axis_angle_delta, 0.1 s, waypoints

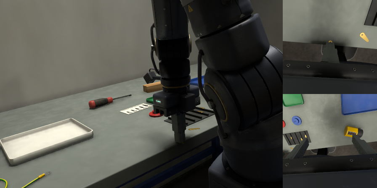R 469 -176 234, 0 0 -100, 0 -100 0, 110. L 271 178 15, 0 0 -100, 7 -100 0, 0. Camera -192 552 288, 83 -50 -25, -54 -84 -11

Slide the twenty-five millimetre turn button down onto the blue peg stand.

right position: 0.1 0.0 -0.1; rotation: 0.03 -1.00 -0.01 0.1
left position: -1.0 -0.1 0.6; rotation: 0.05 0.45 -0.89 0.6; gripper: 1.4
